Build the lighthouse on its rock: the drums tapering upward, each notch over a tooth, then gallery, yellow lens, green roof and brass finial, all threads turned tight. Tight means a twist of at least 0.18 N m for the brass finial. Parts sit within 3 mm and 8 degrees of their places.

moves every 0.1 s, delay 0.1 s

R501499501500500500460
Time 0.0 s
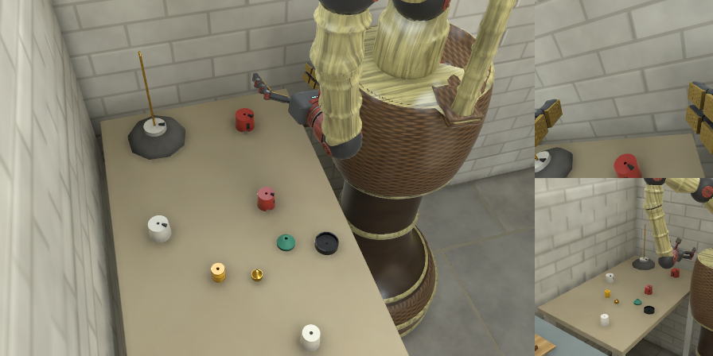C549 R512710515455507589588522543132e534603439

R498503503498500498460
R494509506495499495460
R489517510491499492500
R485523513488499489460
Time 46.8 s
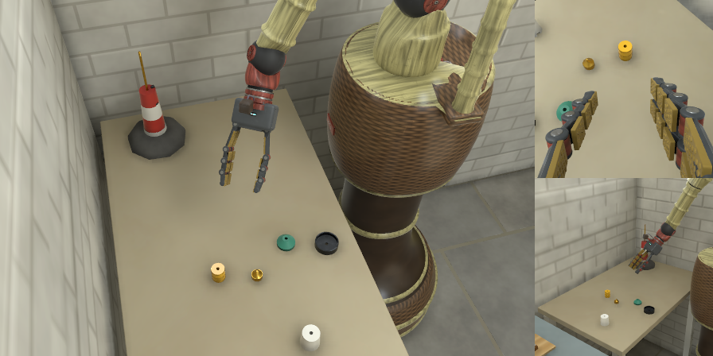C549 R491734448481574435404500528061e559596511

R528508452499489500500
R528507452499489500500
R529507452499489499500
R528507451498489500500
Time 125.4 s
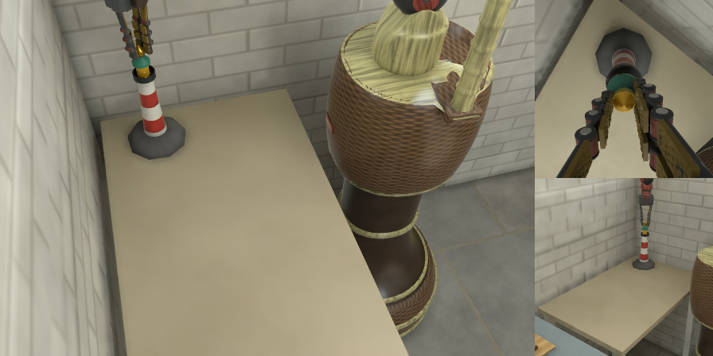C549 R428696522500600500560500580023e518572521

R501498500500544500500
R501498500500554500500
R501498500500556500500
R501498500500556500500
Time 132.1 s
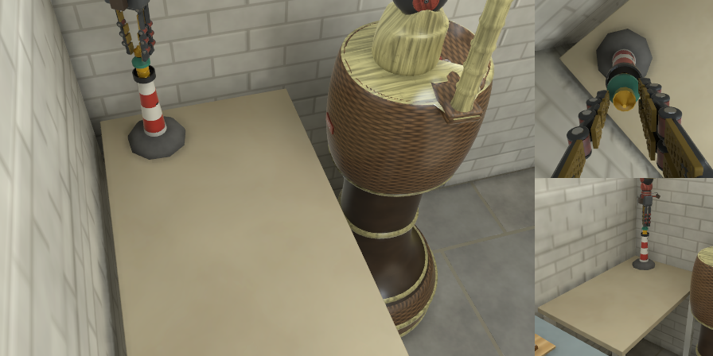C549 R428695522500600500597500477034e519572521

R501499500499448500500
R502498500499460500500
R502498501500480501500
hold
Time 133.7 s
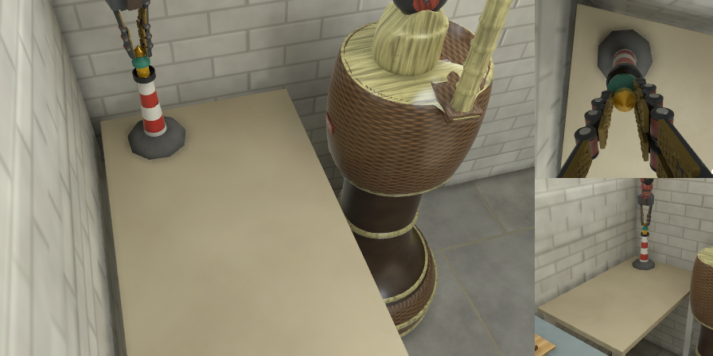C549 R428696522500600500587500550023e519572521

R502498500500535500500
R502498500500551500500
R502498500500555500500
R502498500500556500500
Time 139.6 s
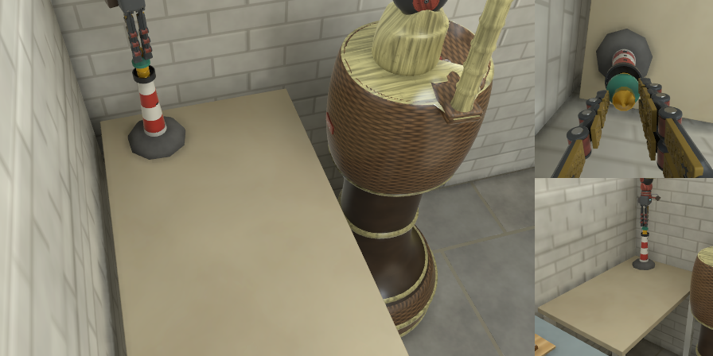C549 R428696522500600501557500418034e518572521

R501498501500448501500
R501498501500448501500
R502498500500448500500
R502499500500447500500
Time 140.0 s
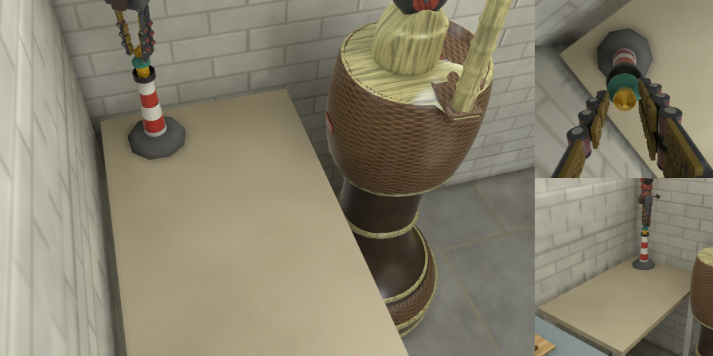C549 R428696522500600500598500482034e519572521

R501498500500447500500
R501498500500448500500
R501498500500448501500
R501499500500459501500
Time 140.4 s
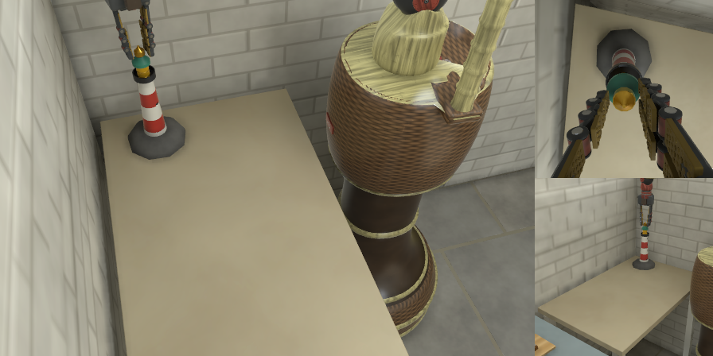C549 R428696522500600500582500557034e518572521

R502498500500480500500
hold
hold
R501499500500501500466
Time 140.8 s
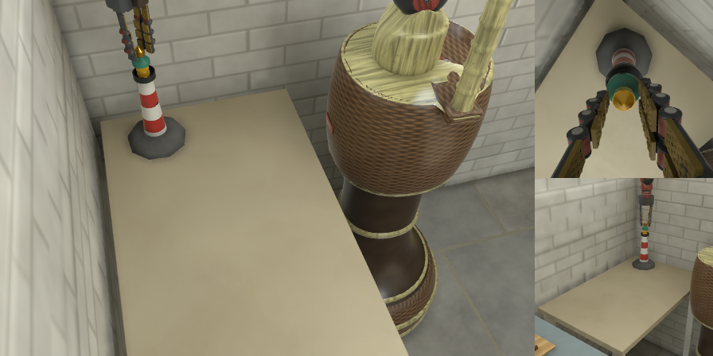C549 R428696521500600500556500583034e519572521

hold
R501498501
hold
hold
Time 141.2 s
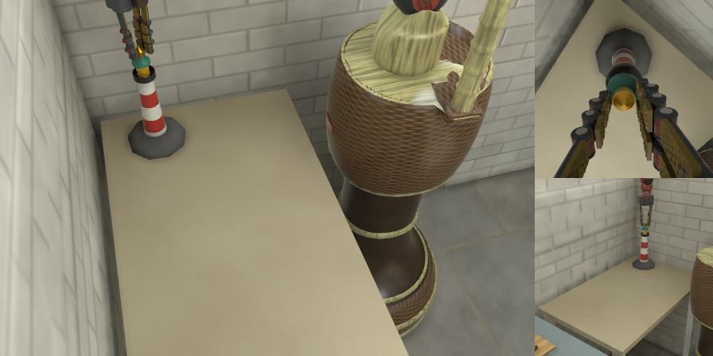C549 R428696522500600500557500582025e518572521

hold
hold
hold
R502498501500511500500
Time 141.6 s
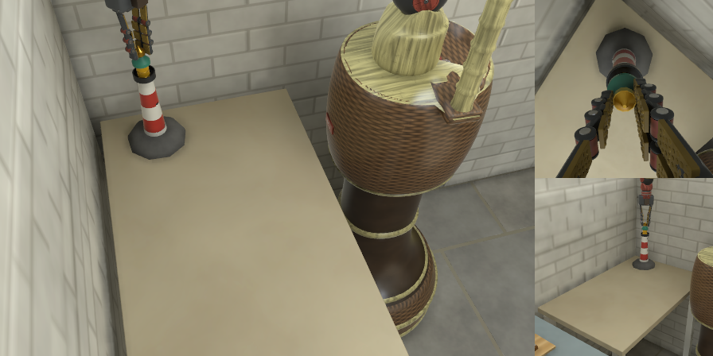C549 R428696521500600500556500583023e519572521

R502498501500532500500
R502498501500547500500
R502498500500551500500
R502498500500552500500
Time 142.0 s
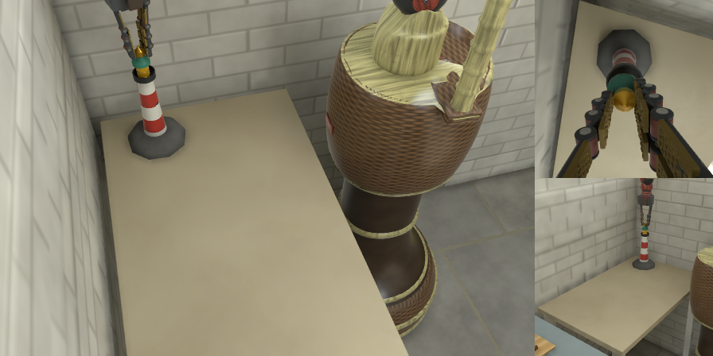C549 R428696522500600500589500546023e519572521

R502498500500553500500
R502498500500552500500
R502498500500552500500
R502498500500552500500
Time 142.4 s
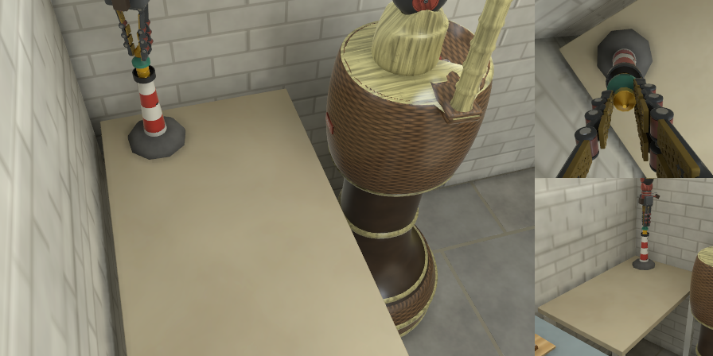C549 R428696522500600500596500471023e519572521

R501498500500552500500
R501498500500552500500
R501498500500552500500
R501498499500552500500
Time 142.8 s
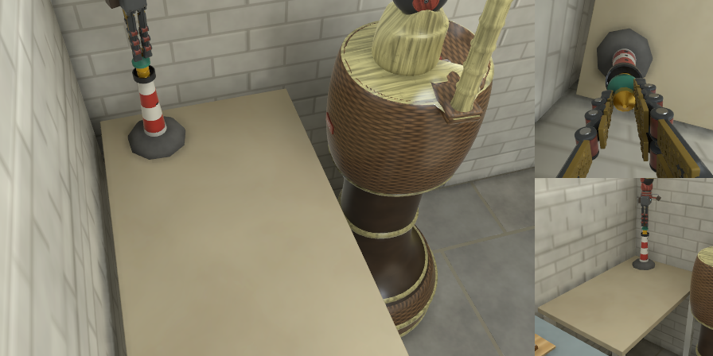C549 R428696522500600500548500412023e519572521

R501498499500551500500
R501498499500551500500
R501498500500552500500
R501498500500552500500
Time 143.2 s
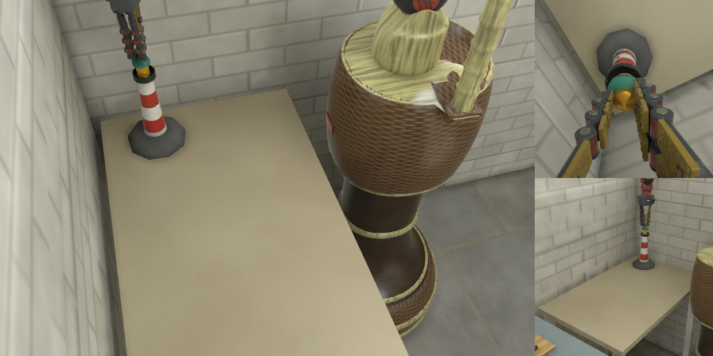C549 R428696522500600500473500404023e519572521

R501498500500552500500
R500498500500552500500
R500498500500552500500
R500498500500552500500
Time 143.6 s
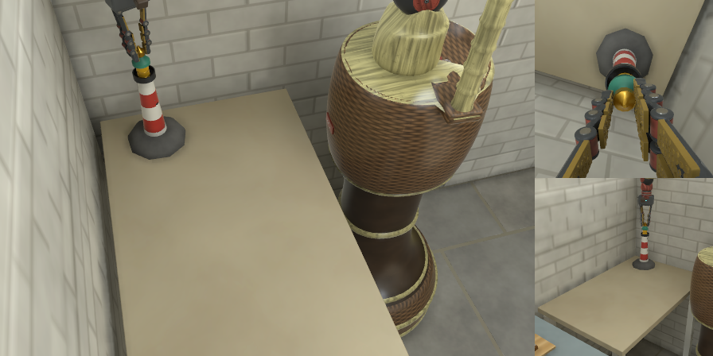C549 R429696522500600500414500450023e518573521

R500498500500552500500
R500498500500552501500
R500498500500553501500
R501498501500541501500
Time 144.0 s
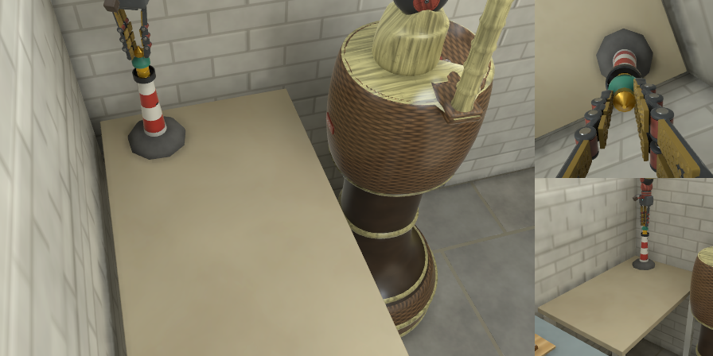C549 R428696521500600500403500524023e518573521

R501498501500520500500
R501498501500506500500
hold
hold
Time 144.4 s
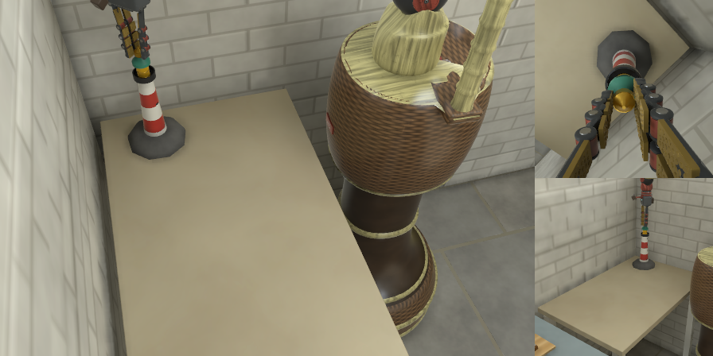C549 R428696521500600500413500549023e519573521

R502498501500501500517
hold
hold
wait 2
R501498501
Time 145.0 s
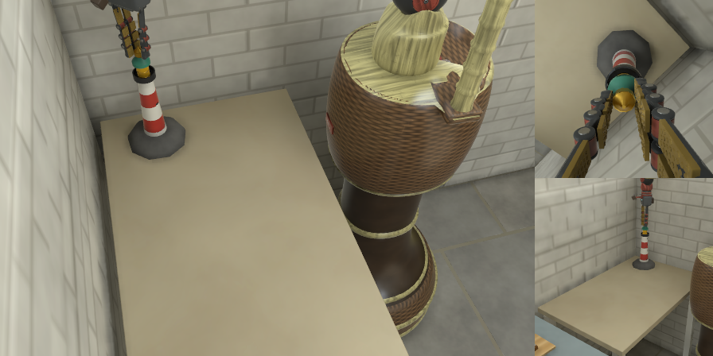C549 R428696521500600500413500549027e519572521

hold
hold
R501493500
R502482500
